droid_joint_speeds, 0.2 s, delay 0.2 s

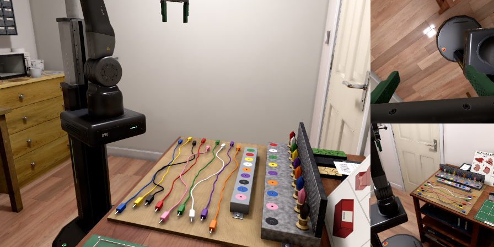R joints -87 1 82 0 97 87, 140 319 470, 0 0 -100, 0 -100 0, 110. Torso joints 488. Camera 1119 -547 407, -69 66 -30, 69 73 0

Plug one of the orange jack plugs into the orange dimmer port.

[0.15, 0.00, 0.06, 0.03, -0.08, -0.06, 0.36, 0.000]
